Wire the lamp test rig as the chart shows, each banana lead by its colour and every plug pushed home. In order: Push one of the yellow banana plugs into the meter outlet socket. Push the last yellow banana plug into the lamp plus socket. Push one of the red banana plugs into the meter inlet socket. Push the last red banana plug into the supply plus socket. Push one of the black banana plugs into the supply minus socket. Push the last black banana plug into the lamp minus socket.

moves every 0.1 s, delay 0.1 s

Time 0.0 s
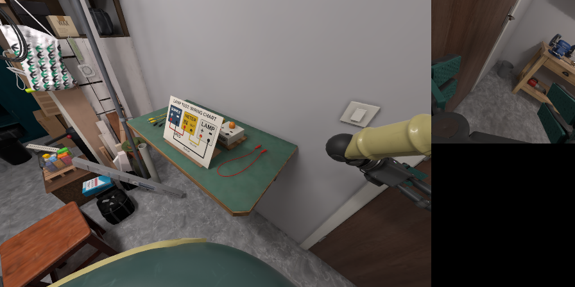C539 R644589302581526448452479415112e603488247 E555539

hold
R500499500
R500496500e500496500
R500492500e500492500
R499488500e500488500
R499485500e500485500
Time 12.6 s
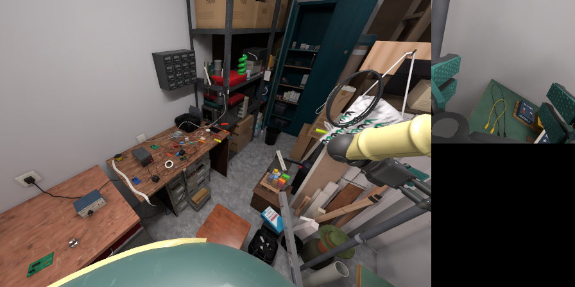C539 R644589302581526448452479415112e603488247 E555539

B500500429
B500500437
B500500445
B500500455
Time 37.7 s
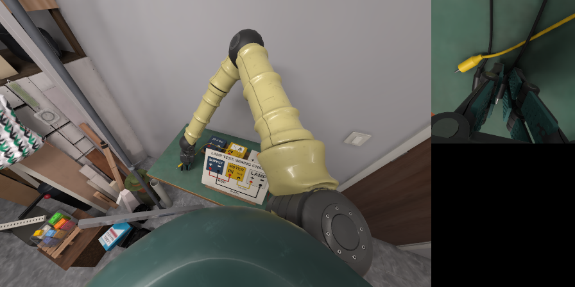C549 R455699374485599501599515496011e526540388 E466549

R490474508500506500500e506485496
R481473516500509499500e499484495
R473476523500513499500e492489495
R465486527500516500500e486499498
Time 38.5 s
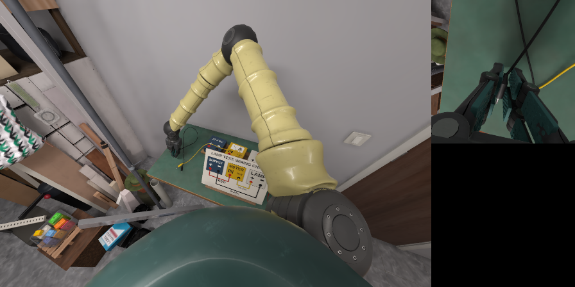C548 R432690394487599506589514458011e516540386 E466549

R482521515501509501500e480520501
R490521508
R497518503
R500513500
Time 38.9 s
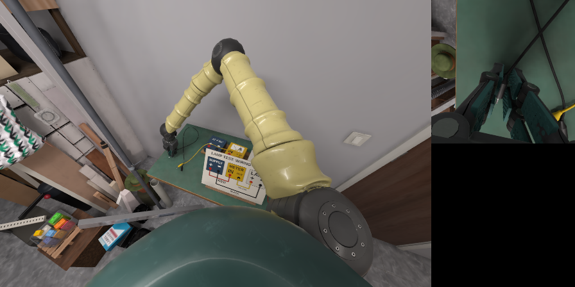C548 R427699398487599507586515450011e510548387 E466549

R500508499500500500514
R500504499
hold
hold
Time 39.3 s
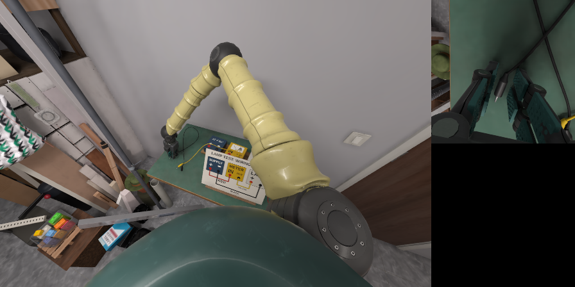C548 R427701398487599507586515450025e509550387 E466549

hold
hold
R501494499
R503487498500500500504
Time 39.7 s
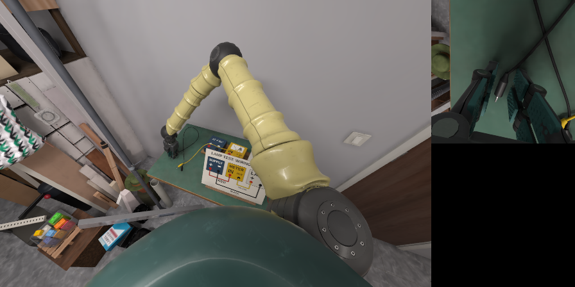C548 R427701398487599507586515450025e509550387 E466549

R509478497500501500500
R517472496500502500509e519475498
R527470495500502499500e527472498
R536473493499503499503e533473498
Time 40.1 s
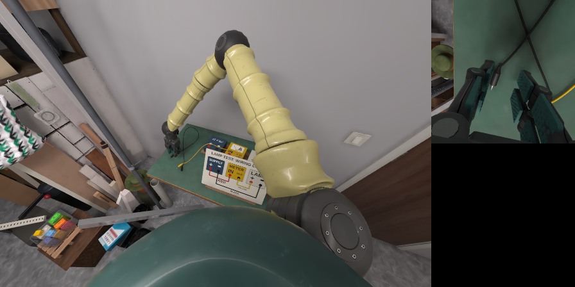C548 R432691397487599508585515449036e514541386 E466549

R543483492499504499500e533477498
R548494491499504499500e531483499
R544503491499504499500e526491500
R538507493499503498500
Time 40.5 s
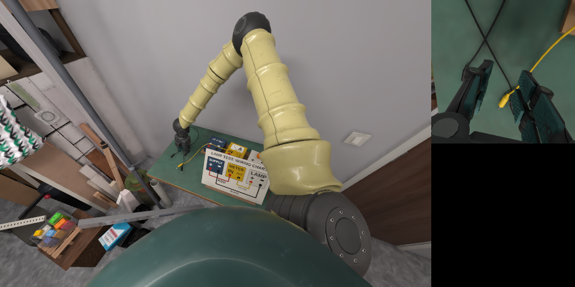C548 R451685394489599508582514444039e527531385 E466549

R528508494499502498500
R518506496
R508503498
hold
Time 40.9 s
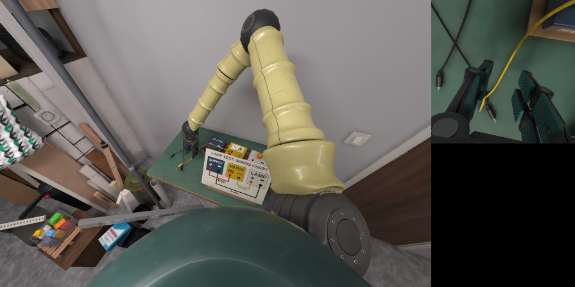C548 R462688391490599507581512442039e534529385 E466549

hold
hold
R499505500500501500496
R499511500500501500489
R498517501e494515505
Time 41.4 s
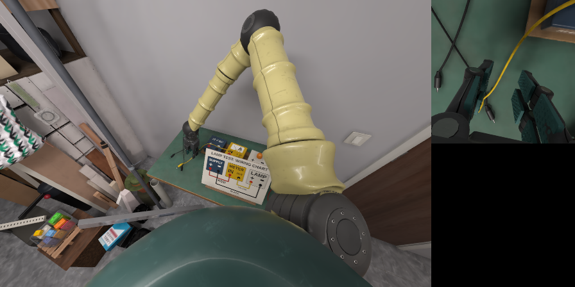C548 R462689392490599507580512441030e532531386 E466549

R498521501500500500497
R498522502
R498520501
R498514500
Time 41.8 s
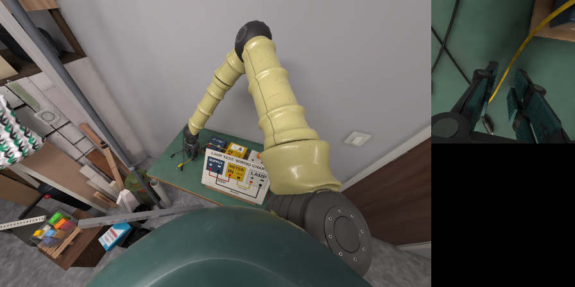C548 R461697392491599507580512441024e529537387 E466549

R499508500
R500503500
R500502500
hold
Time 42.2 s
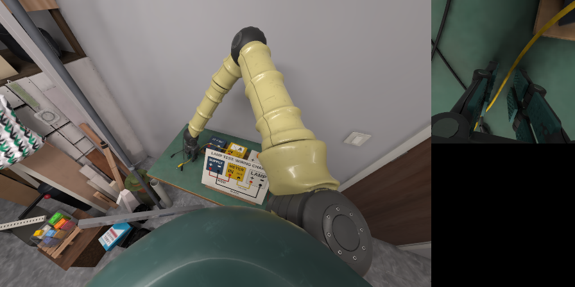C548 R461701393490599507580512441024e527540389 E466549

R500502500500500500475
hold
hold
hold
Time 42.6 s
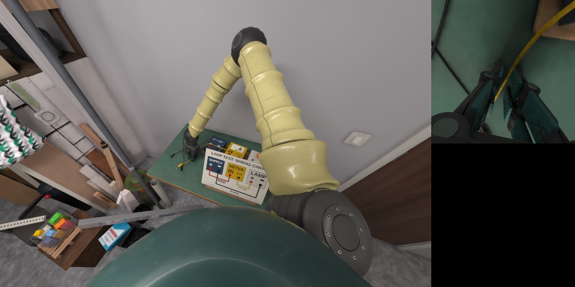C548 R461702392490599507580512441002e527540388 E466549

hold
hold
hold
hold
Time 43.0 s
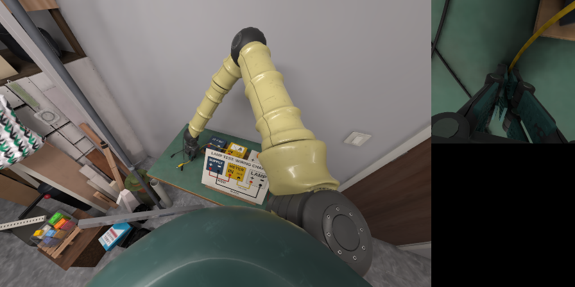C548 R461702392490599507580512441002e527540388 E466549

R500497502500499500500
R501494505
R504493512501498500500
R507493519501497500500e515499501
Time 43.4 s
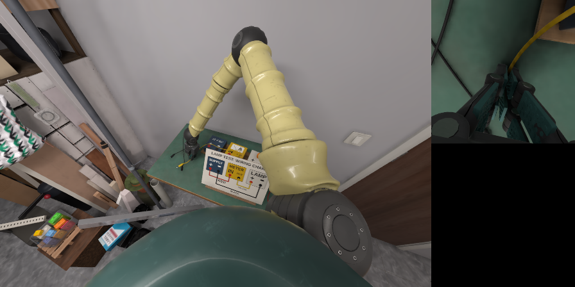C548 R461700394490599507581512442002e529539388 E466549

R510495527500496500500e522504503
R512498532500496499500e523508504
R511502530501496499500
R508504524501497500500
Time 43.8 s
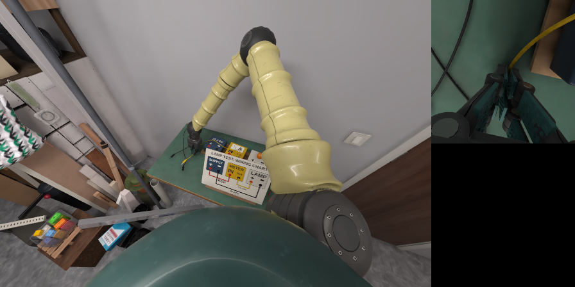C548 R465698404491599507584511446002e536540389 E466549

R505504516501498500500
R503504508500499500521
R501503503500499500500
hold
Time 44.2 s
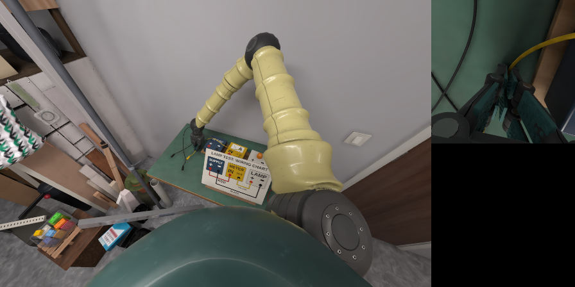C548 R468700412490599507585512449005e540544390 E466549

hold
hold
hold
hold
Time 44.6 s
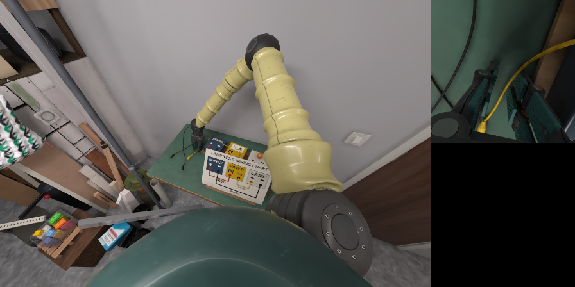C548 R468701412490599507586512450023e540545391 E466549

R498495496
R495489491501500500506
R491482483501500501500
R487478475501499503512e496479494
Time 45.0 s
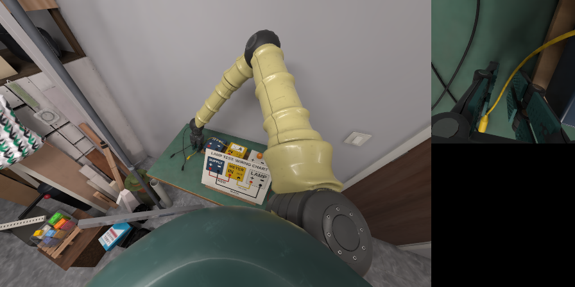C549 R466697408490599508586513450029e538540389 E466549

R484477471501499504500e495478493
R485481471501499504500e493480493
R488488477501499503500e494487495
R491492485501499502500
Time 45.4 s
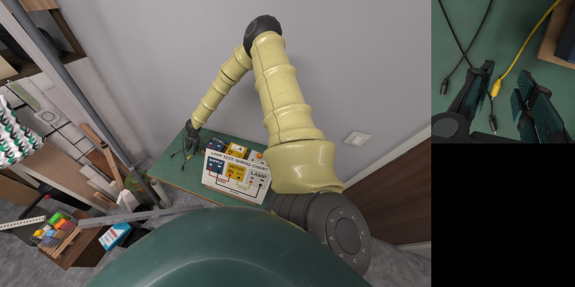C548 R460689397484598510586519452035e536531386 E466549

R496497492500500501500
R499499497500500501503
hold
hold
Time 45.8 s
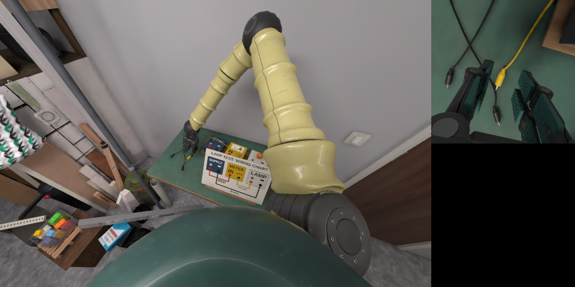C548 R459688395482598510585520452038e535531386 E466549

hold
hold
R499505500500501500496
R498511501500503500490
R497518501500503499500
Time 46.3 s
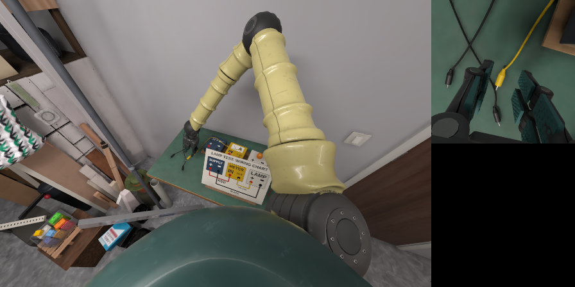C548 R459688395482598510585520452037e535531386 E466549

R496522502500503500496
R496522502500503500500
R497520501500503500500e494519505
R498514501
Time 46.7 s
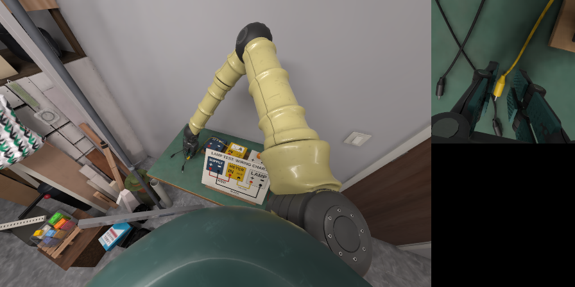C548 R457698396484598511583520447024e530540389 E466549

R499508500
hold
R499503500500500500475
hold
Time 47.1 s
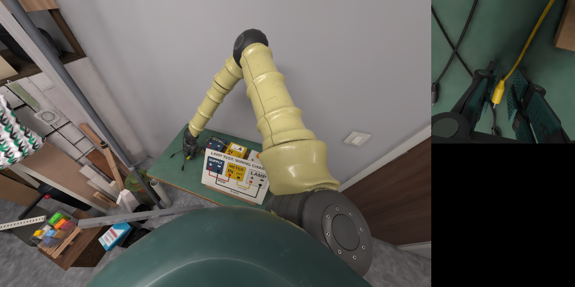C548 R457701397484598511582519446024e529541389 E466549

hold
hold
hold
hold
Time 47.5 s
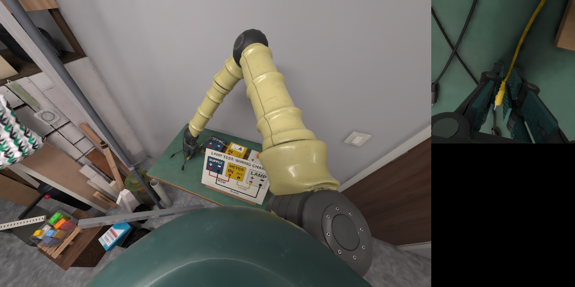C548 R457701396484598510582519446011e529541389 E466549

hold
R501494500
R503485499500502500500
R509471500497507500500e521480496
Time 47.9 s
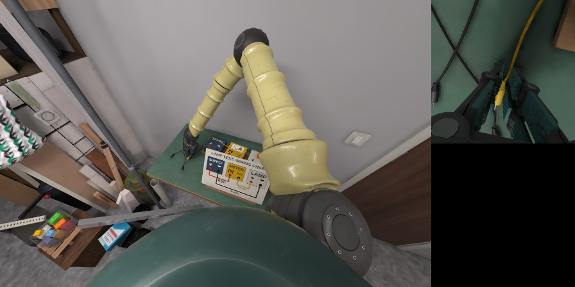C549 R457698396484598511581520445011e531539388 E466549

R517459501494512501500
R525450505491520501500e553474492
R531447508488527500500e565478490
R535446511486533499500e567481487
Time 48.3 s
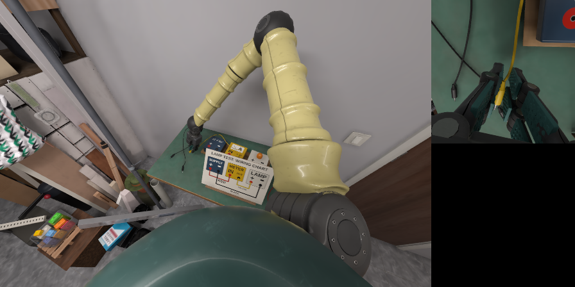C548 R466681398484599505566514426011e545530386 E466549

R537449511486536498500e560482484
R538454511490538496500e545477481
R539460510494538494500
R541466509499539493500
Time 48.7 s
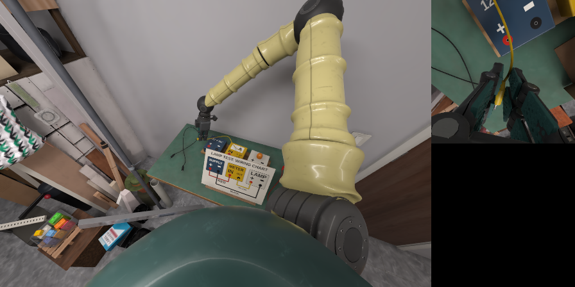C549 R482661403487599497518499402011e570521379 E466549

R542471509503539493500e502454472
R543474508506539493500e493452470
R544474508508540494500e485451468
R544474509509540495500e478450466
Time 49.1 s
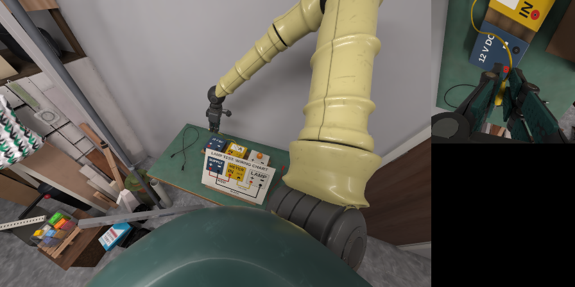C548 R500648407496600507461505408011e574503367 E466549

R544474508510539497500e472452465
R544474508512539498500e466454464
R544474508513539500500
R544475508513538503500
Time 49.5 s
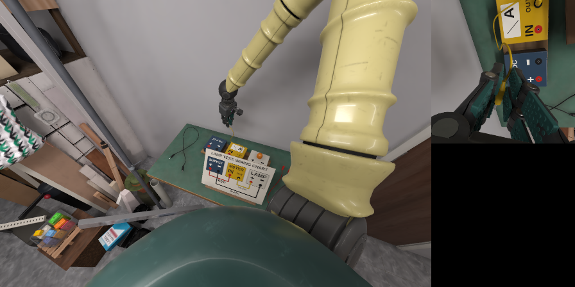C548 R522637411508597523414519453011e560479349 E466549

R542477506513536506500
R538482502512532510500e454476471
R533487498511527515500
R529493494509523521500
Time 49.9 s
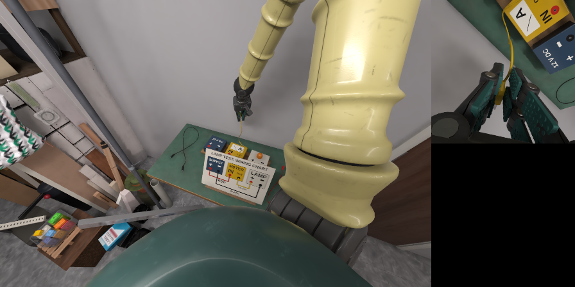C548 R537630412509594534401510497011e546470339 E466549

R527498490508521528500
R527501488506519533500e527501504
R528503487505517535500e551506510
R529505485503515537500e551513516
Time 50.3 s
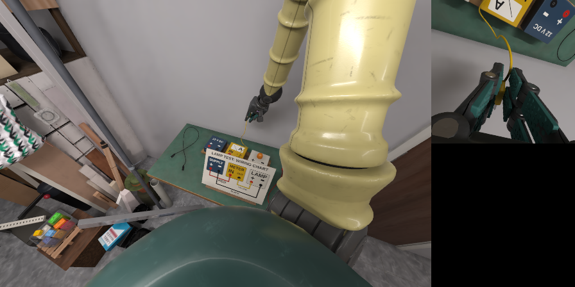C548 R549629408482588545409467527011e541468336 E466549

R527505485500514538500e543520522
R523504485498513538500e536526529
R522504484496512538500e530534536
R521508483494511537500e523542542
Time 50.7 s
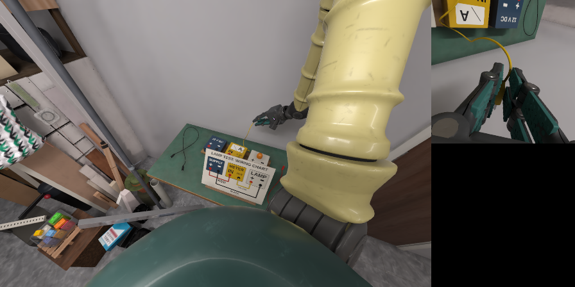C548 R560630401448567552449426544011e559475344 E466549

R517514481491511536500e518550547
R508522478486511535500e532551539
R500528474482510534500e554548524
R495532471480510533500e564548514
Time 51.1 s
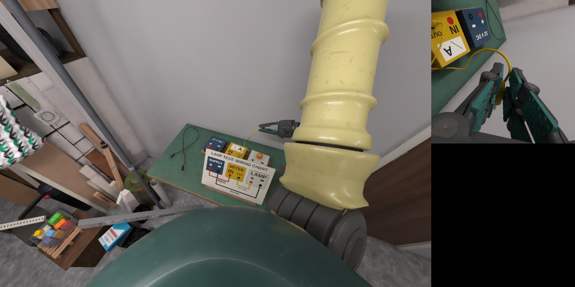C549 R565637392428543554501422563011e569494361 E466549

R493534469478509532500
R490536470477507530500
R488538471476505530500
R490537474479503527500
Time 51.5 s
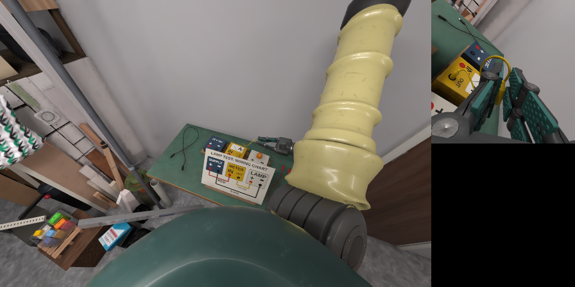C548 R562652380419524553540457581011e595516367 E466549

R492537476482502524500
R493533481487501519500e538558496
R493529486492500515500
R494522491496500509500
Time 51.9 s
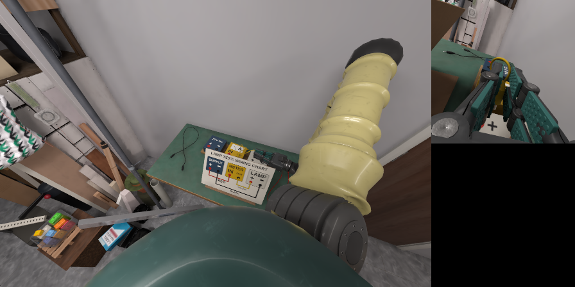C548 R558667371415507552552493585011e616542366 E466549

R496514494498500505500
R498506496499500502500
hold
hold
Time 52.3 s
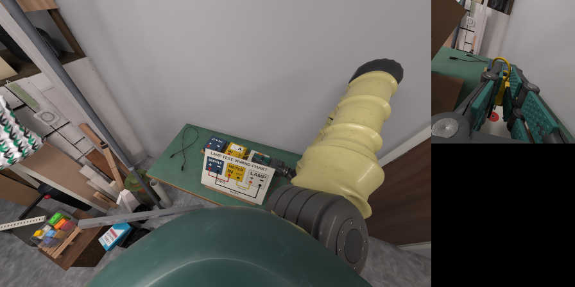C549 R557672368415502553553500585011e624554362 E466549

R498500499
hold
hold
R499502502
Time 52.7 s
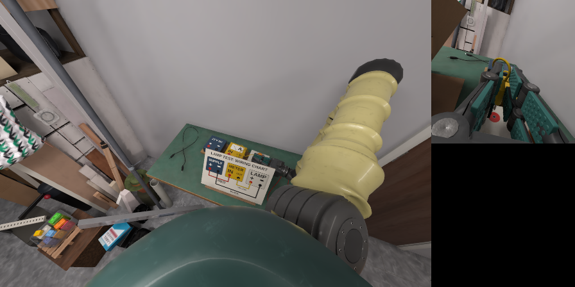C549 R557672369415502553553499585011e624554362 E466549

R498505504
R499507504
R501507501
R500507499
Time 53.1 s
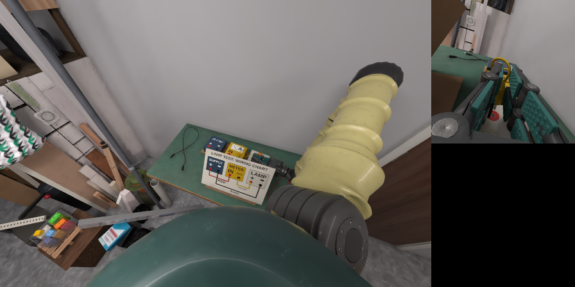C549 R557675370415502553553500585011e626556362 E466549

R499507499
R498507499
R498506498
R499504498
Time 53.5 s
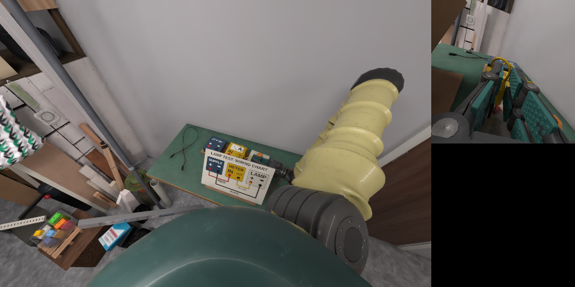C549 R556678370415502553553499585011e629560360 E466549

hold
R499501499498499500500
hold
hold
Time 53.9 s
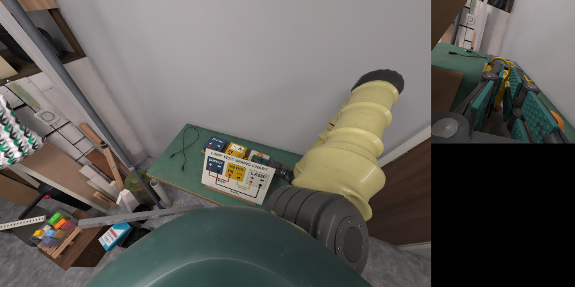C549 R557678370415502553553499585011e630561360 E466549

hold
R499502498
R499505498
R499507498
R499509498
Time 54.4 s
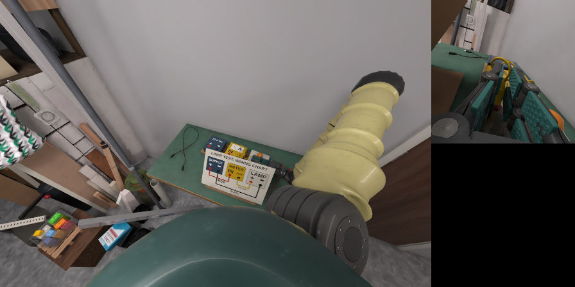C548 R557679371415501553553499585012e630561359 E466549

R499510498
R499510498
R499509498
hold
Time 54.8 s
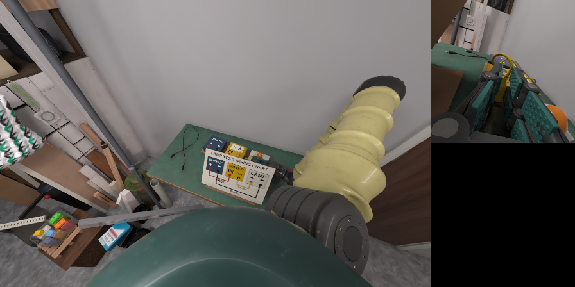C548 R557681371415500553553499585012e633564358 E466549

R500504498
R500501498
R500500498
hold
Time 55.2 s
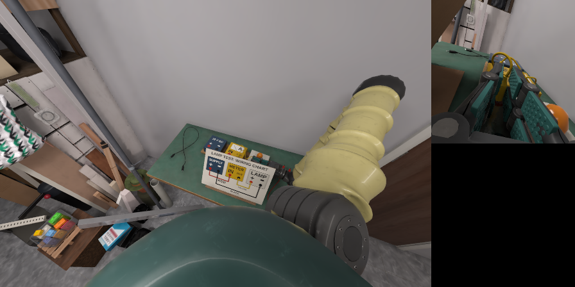C549 R557681370415501553553500585011e632564358 E466549

hold
hold
R500499497499500500510
R500498497499500500494
R499498497499500499494
